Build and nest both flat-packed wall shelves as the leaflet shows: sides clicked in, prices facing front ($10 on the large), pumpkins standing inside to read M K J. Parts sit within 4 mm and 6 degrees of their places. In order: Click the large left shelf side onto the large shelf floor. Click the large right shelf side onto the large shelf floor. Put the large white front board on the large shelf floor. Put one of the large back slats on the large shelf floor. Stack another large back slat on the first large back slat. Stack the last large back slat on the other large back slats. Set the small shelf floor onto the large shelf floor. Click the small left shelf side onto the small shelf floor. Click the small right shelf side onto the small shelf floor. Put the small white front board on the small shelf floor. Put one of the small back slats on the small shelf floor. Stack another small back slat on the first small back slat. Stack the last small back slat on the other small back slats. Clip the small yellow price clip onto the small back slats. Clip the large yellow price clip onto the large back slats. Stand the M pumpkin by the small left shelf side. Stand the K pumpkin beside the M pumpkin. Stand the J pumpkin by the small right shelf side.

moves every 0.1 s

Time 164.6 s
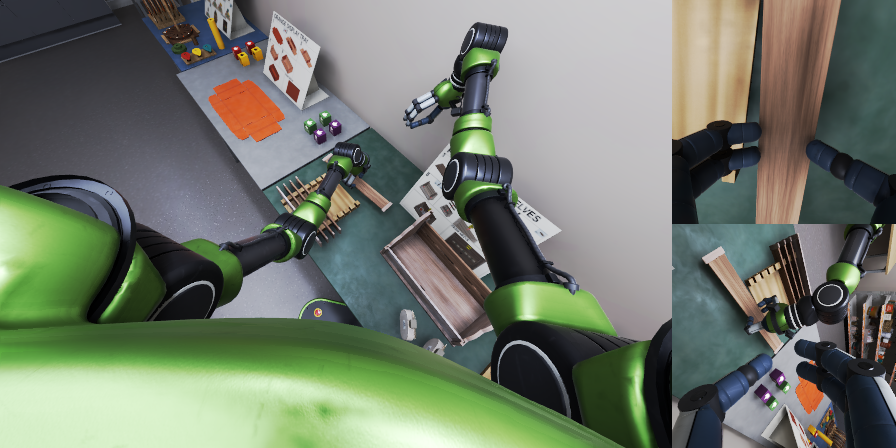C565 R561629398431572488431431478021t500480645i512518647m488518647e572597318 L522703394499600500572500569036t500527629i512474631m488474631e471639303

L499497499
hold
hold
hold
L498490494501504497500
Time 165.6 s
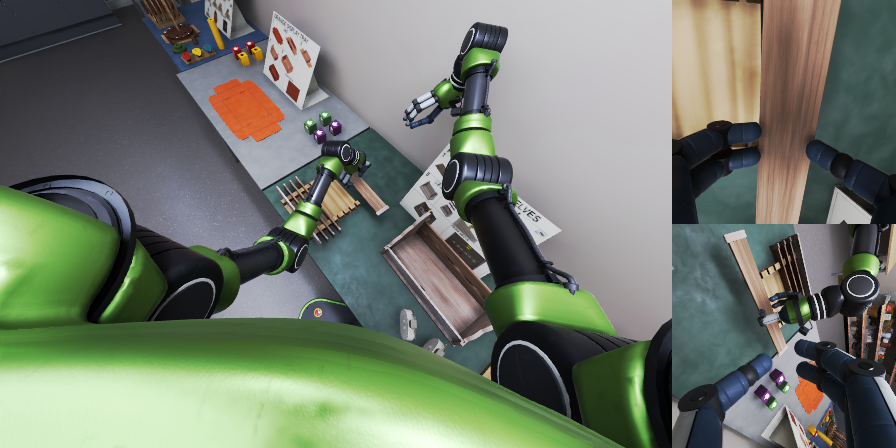C565 R561629398431572488431431478021t500480645i512518647m488518647e572597318 L519691387510599506583489555036t500527629i512474631m488474631e466645296

L490464479504516492500
R498500498 L491464479504516491500
R491505494499501503500 L490464478505516491500
R482512489497501507500 L491464478505517491500
R470521482495501511500 L491464478505517492500
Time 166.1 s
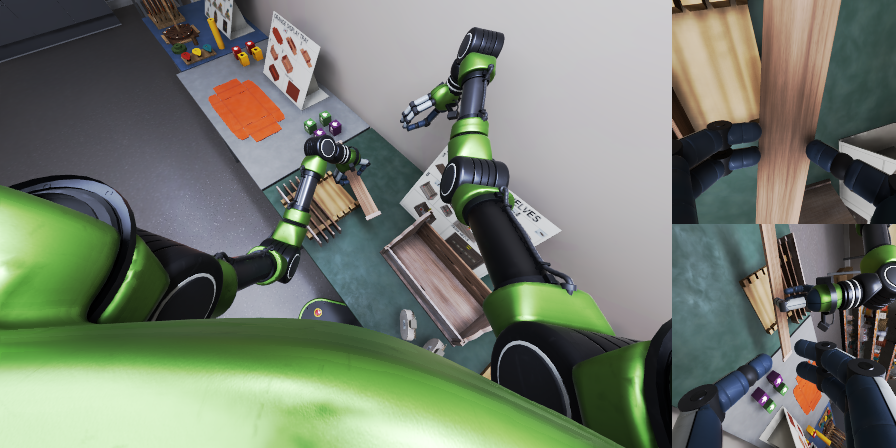C565 R558631397428569487434428480021t500480645i512518647m488518647e571599317 L516677379523597509591475534036t500527629i512474631m488474631e460649289

R461528477494501515500 L491464479504517492500
R455532474493501517500 L491464479504516492500
R453534472493502518500 L490464479504516491500
R452534472493502518500 L491466480504515492500
R453533472493502518500 L492469482504514493500
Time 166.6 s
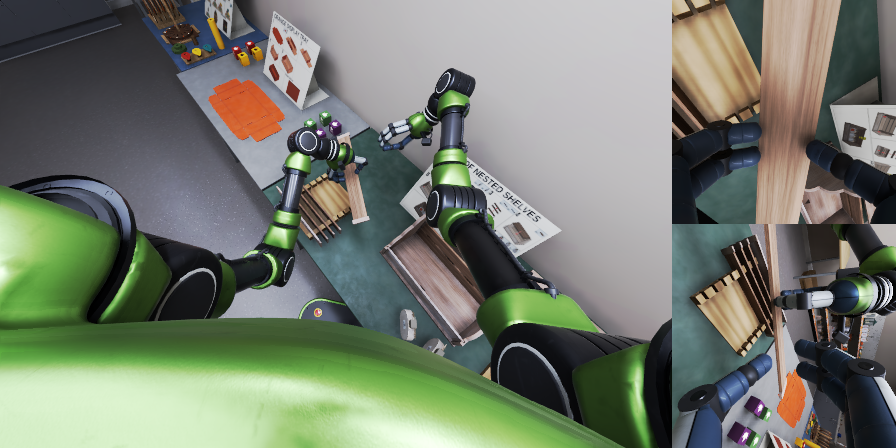C565 R539644387415549483452413488021t500480645i512518647m488518647e567614310 L513663371536593508592464511036t500527629i512474631m488474631e457650287

R459529476494501516500 L495478487503510495500
R467524480495501513500
R479515487497501509500
R489507492
hold
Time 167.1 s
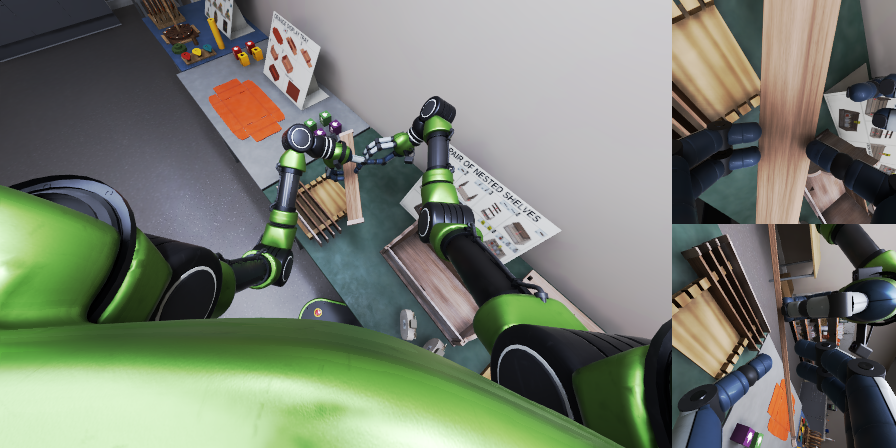C565 R529652381408535482465406494021t500480645i512518647m488518647e564622304 L512659369539592508592460504036t500527629i512474631m488474631e456650287

hold
hold
R493502498
R486505498
R480508497
R478508497500500501500
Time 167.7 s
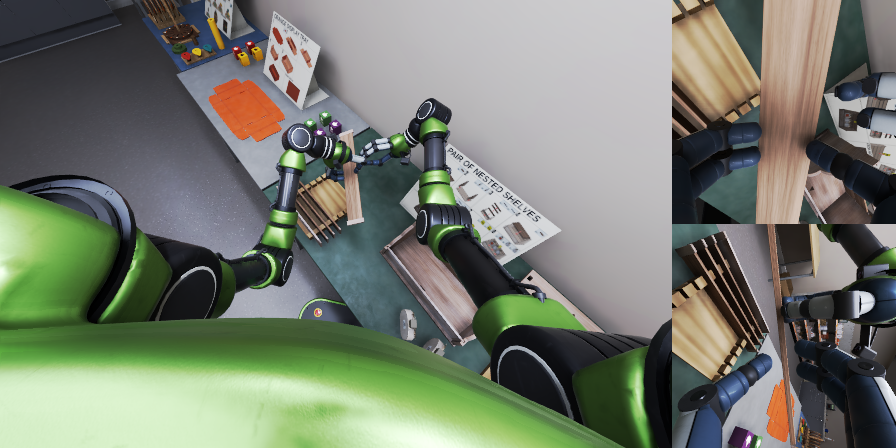C565 R525653381408535482466406494021t500480645i512518647m488518647e563623303 L512659369539592508592460504036t500527629i512474631m488474631e456650287

R479507496
R482506496
R484505496500500500500
R486504496
hold
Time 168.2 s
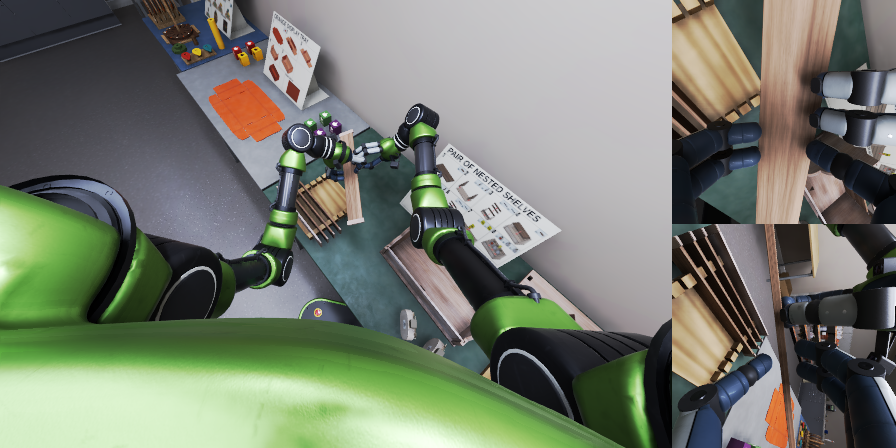C565 R518656380408534482466406494021t500480645i512518647m488518647e559625302 L512659369539592508592460504036t500527629i512474631m488474631e456650287

R495501498
hold
Rt500504500i500495500m500496500
Rt500505500i500494500m500495500
Rt500505500i500494500m500495500
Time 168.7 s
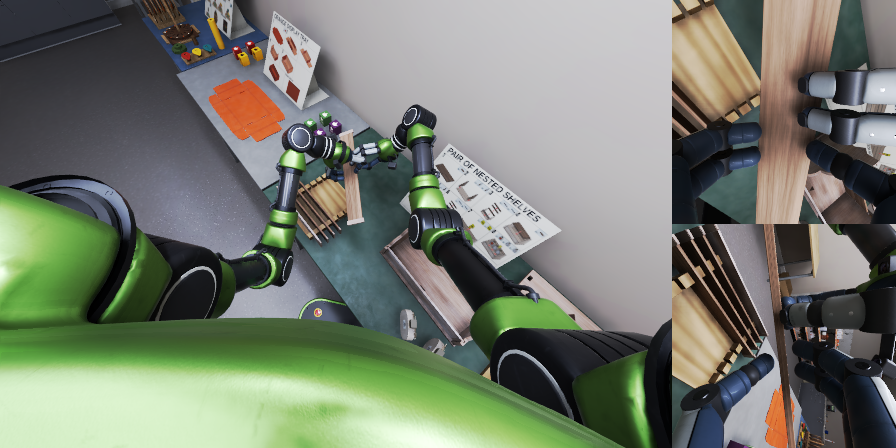C565 R516656380408534482466406494015t500483645i512515647m488516647e559625302 L512659369539592508592460504036t500527629i512474631m488474631e456650287

Rt500505500i500494500m500495500
Rt500505500i500494500m500495500
Rt500505500i500494500m500495500
Rt500501500i500494499m500495500
Rt500499500i500499499m500495500
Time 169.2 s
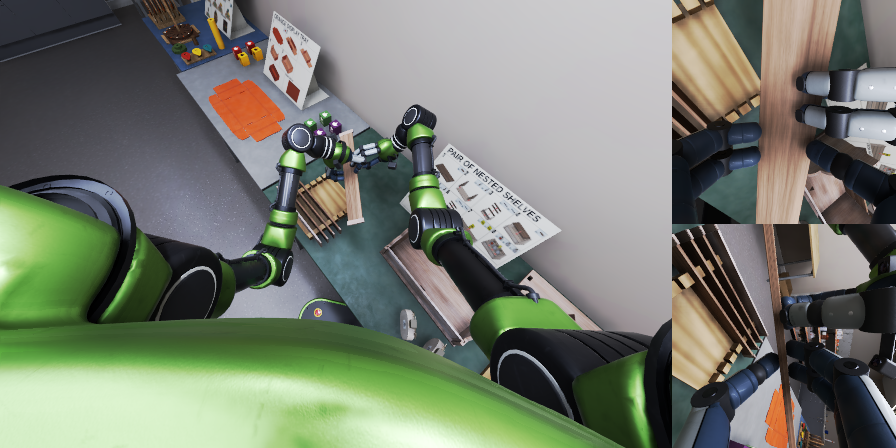C565 R517656380408534482466406494004t500488646i512509648m488510647e559625302 L512659369539592508592460504036t500527629i512474631m488474631e456650287

Rt500507497i500494497m500496498
Rt500517492i500487494m500491495
Rt500525487i500481491m500485492
Rt500525486i500479490m500482491
Rm500482491
hold
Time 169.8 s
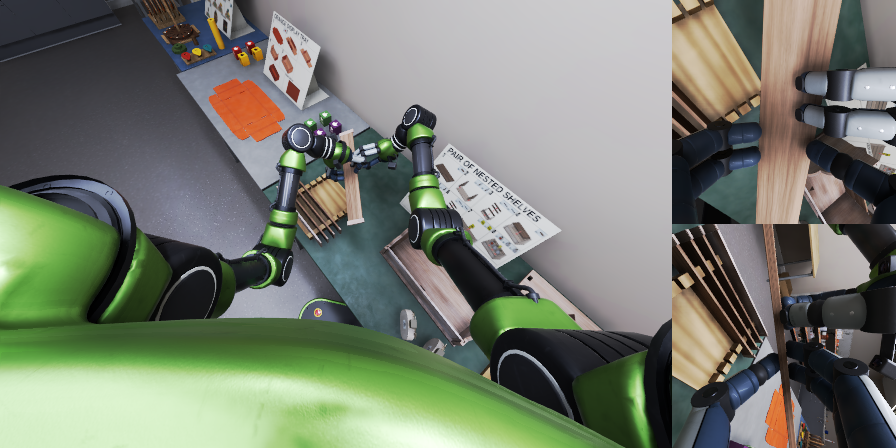C565 R516656380408534482466406494001t500490645i512508647m488508646e559625302 L512658369539592508592460504036t500527629i512474631m488474631e456650287

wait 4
R501499498
hold
hold
R501499499
hold
hold
hold
Lt500498500i500501500m500501500
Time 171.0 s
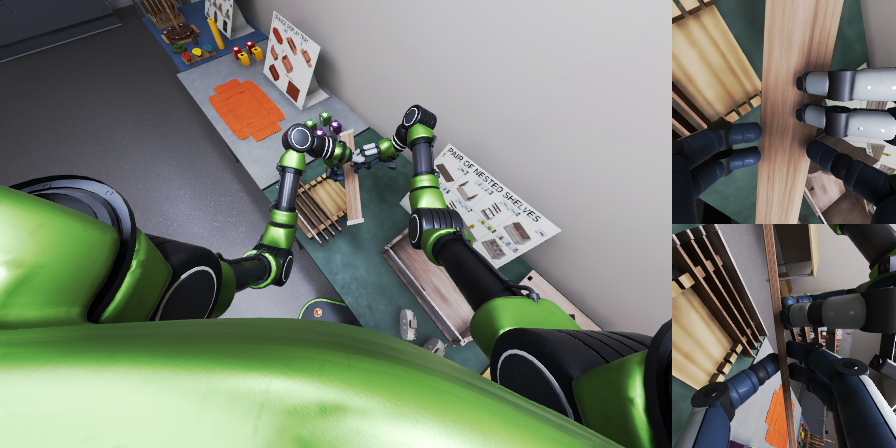C565 R517656380408534482466406494001t500490645i512508647m488508646e559625302 L512659369539592508592460504036t500527629i512474631m488474631e456650287

Lt500499500i500499500m500500501
Lt500502500i500498500m500498500
Lt500504500i500496500m500496500
Lt500505500i500496500m500495500
Lt500510509i500490508m500490508
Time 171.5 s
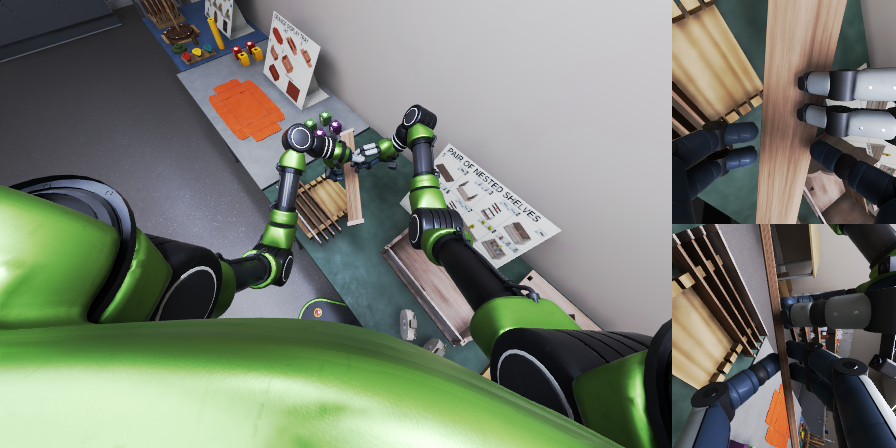C565 R517656380408534482466406494001t500490645i512508647m488508646e559625302 L512658369539592508592460504044t500531629i512470631m488470631e456650287

Lt500509509i500492508m500492508
Li500493506m500494506
hold
Lt500501501i500499501m500499501
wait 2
Rt500523488i500479489m500481490
hold
L498495499
L494487498
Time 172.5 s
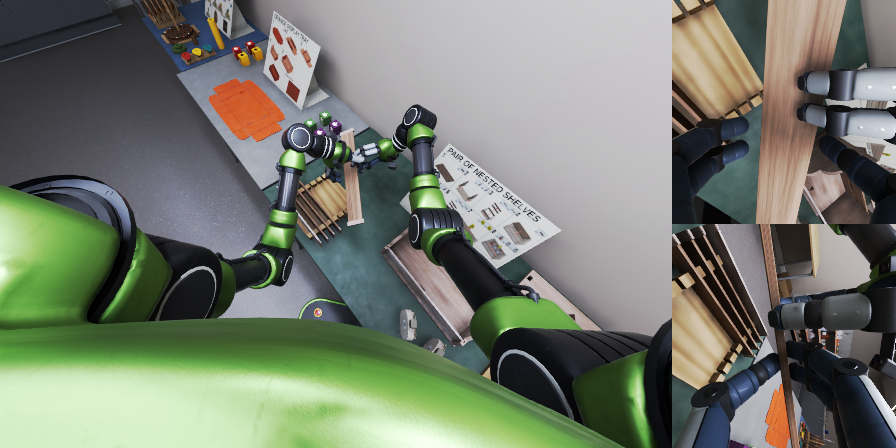C565 R517656380408534482466406494001t500490645i512508647m488508646e559625302 L512658369539592508592460504061t500540638i512461639m488461639e456650287

L491478497
L488472497
L487470496
L488471496
L490476497
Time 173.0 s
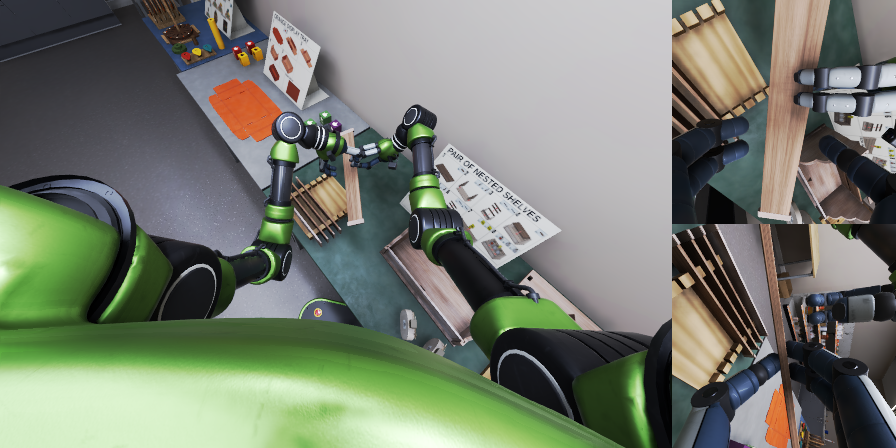C565 R517656380408534482466406494001t500490645i512508647m488508646e559625302 L507647368539592508592460504061t500540638i512461639m488461639e455649290

hold
hold
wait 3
L500499498
R501498498
R507497499503497497500
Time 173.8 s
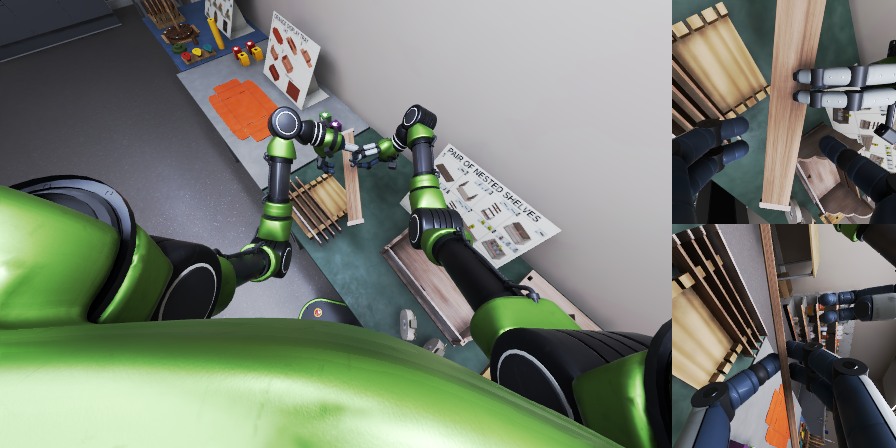C565 R517656380408534482466406494001t500490645i512508647m488508646e559625302 L506645368539592508592460504061t500540638i512461639m488461639e455648291

R514495500507494493500 L500499499
R525492502513490487500
R533489503518486482500
R541484504520484477500
R545480504520483474500
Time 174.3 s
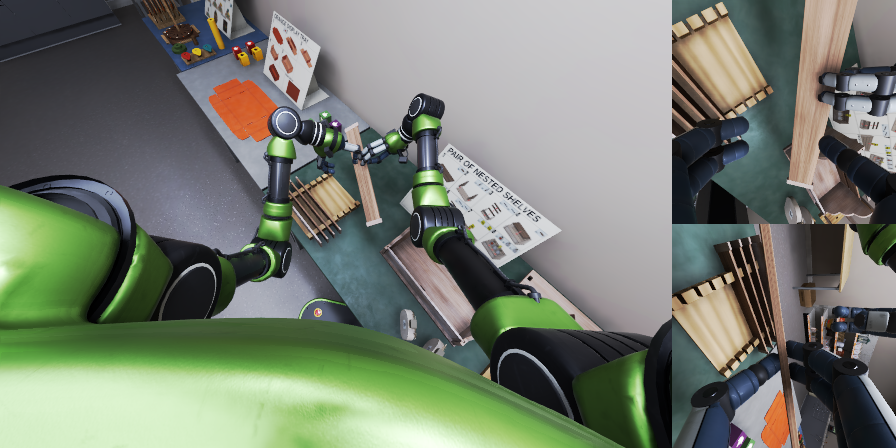C565 R527654381419554478452416473001t500490645i512508647m488508646e560624303 L506645368539592508592460504061t500540638i512461639m488461639e455648291

R546474503519484471500
R544469501518486469500
R540465496517489467500
R537465489516492467500
R538474477516494469500
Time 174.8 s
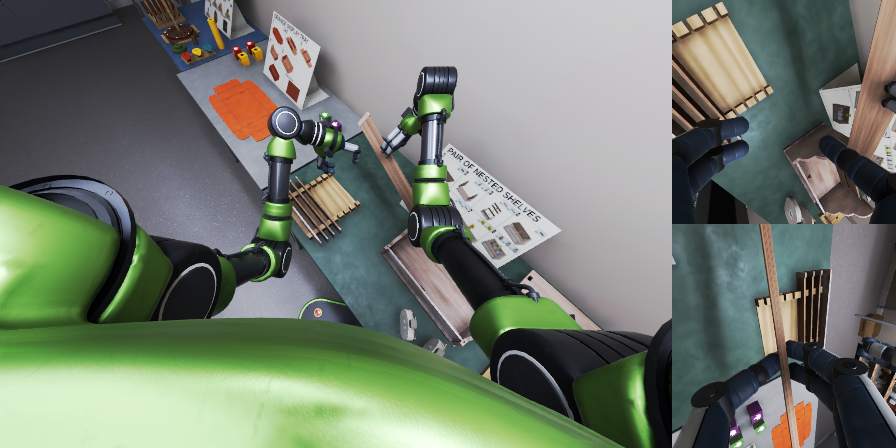C565 R545643381453587483432452445001t500490645i512508647m488508646e558624302 L506645368539592508592460504061t500540638i512461639m488461639e455648291

R541486466516495471500
R546500457514495476500
R550510452511495480500
R553514449506496484500
R553516447503496487500
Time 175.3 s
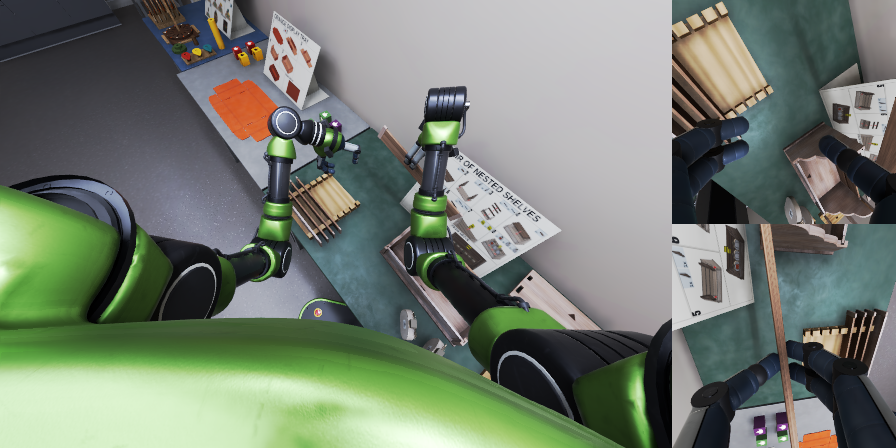C565 R564643366484599499426487434001t500490645i512508647m488508646e558638287 L506645368539592508592460504061t500540638i512461639m488461639e455648292

R552514446500498489500
R549512444498499490500
R547509442496501492500t500522489
R545507440495502493500
R543505439494504495500
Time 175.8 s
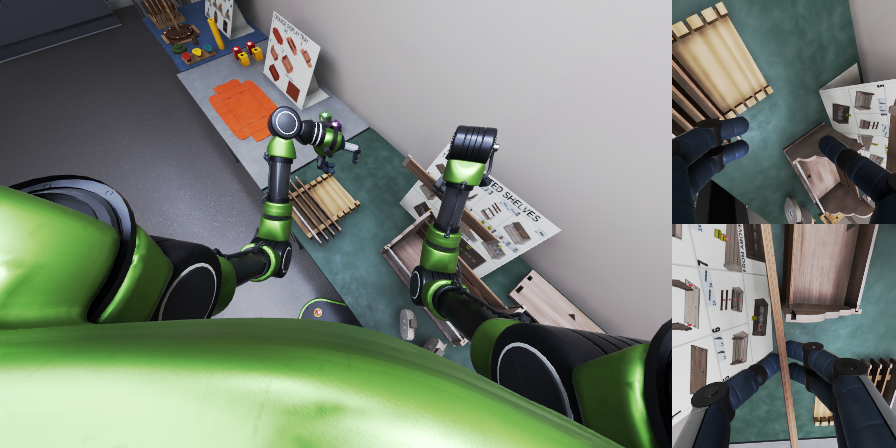C565 R584647344497600497425496434001t500490645i512508647m488508646e562648270 L506645368539592508592460504061t500540638i512461639m488461639e455648292

R540503437492505496500
R536501435491507497500
R532500433490508498500
R526506436490509499500
R521514443491508500500
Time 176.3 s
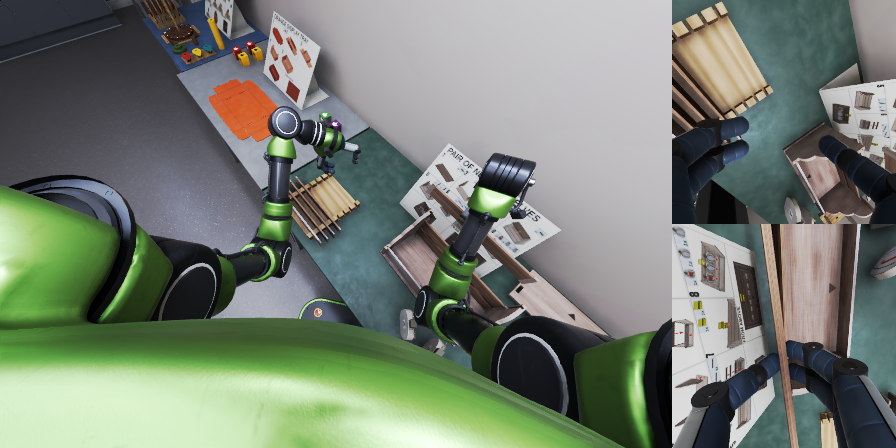C565 R599649318500599486419492442001t500490645i512508647m488508646e565652257 L506645368539592508592460504061t500540638i512461639m488461639e455648292

R513524460493506500500
R507529478496503500500
R502524491
hold
hold
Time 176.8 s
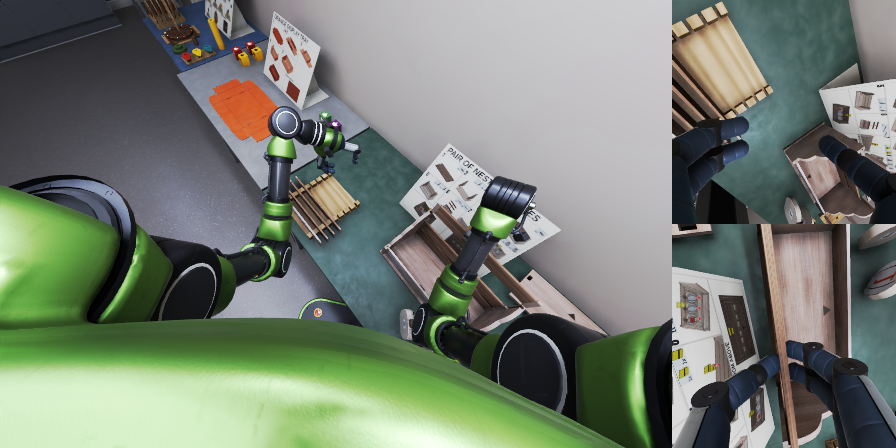C565 R602658309499598480416488446001t500490645i512508647m488508646e562654247 L506645368539592508592460504061t500540638i512461639m488461639e455648292

R499501499
hold
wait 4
R499499500
hold
hold
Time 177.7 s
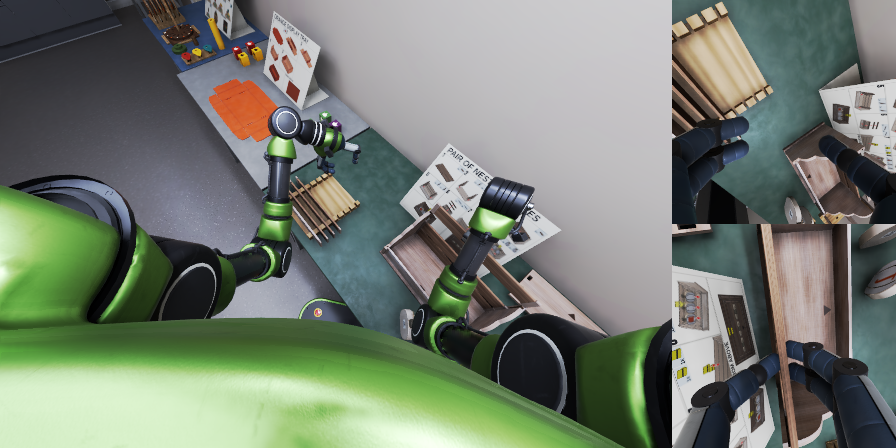C565 R602658309499598480416488446001t500490645i512508647m488508646e562654247 L506645368539592508592460504061t500540638i512461639m488461639e455648292

Rm500480489
hold
hold
R500501499
R500503499499499500500
R500504498499500500500
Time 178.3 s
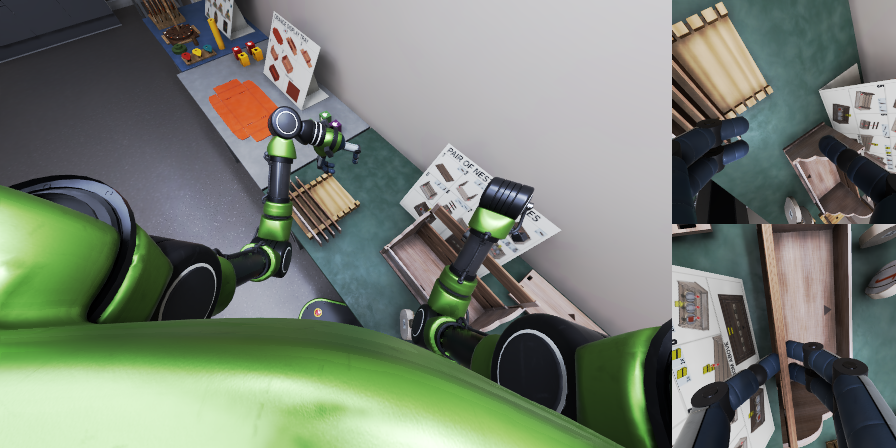C565 R602659309499598480417488446001t500490645i512508647m488508646e562654247 L506645368539592508592460504061t500540638i512461639m488461639e455648292

R500503498499502500500
hold
R499500499
hold
hold
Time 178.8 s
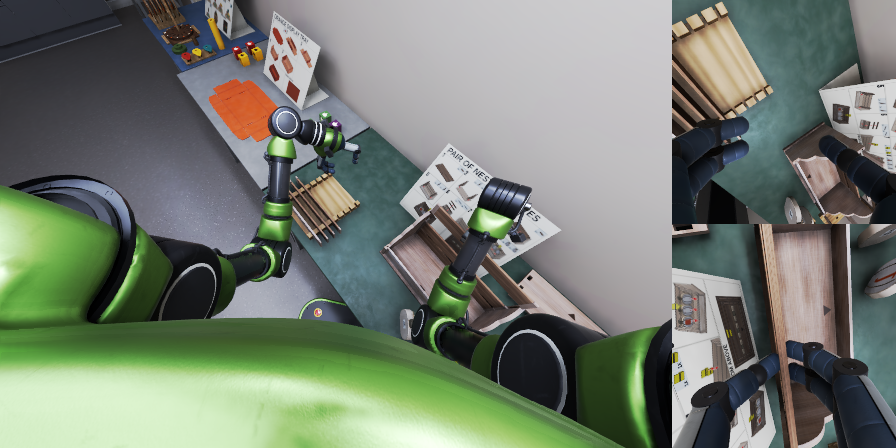C565 R602660309498598479416488448001t500490645i512508647m488508646e562654247 L506645368539592508592460504061t500540638i512461639m488461639e455648292

hold
R500499499500498499500
R500498499
hold
R499500499500501500500
hold
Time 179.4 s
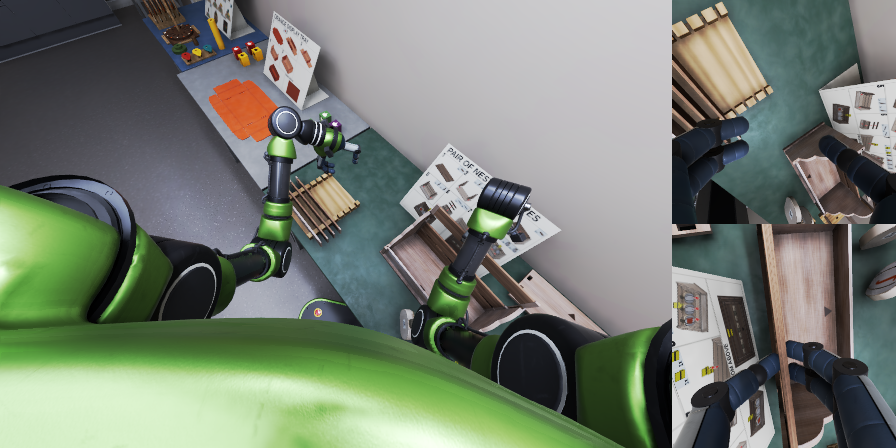C565 R602659309499598479416488447001t500490645i512508647m488508646e562654247 L506645368539592508592460504061t500540638i512461639m488461639e455648292

hold
hold
hold
R500502499
R500505499
R500508499
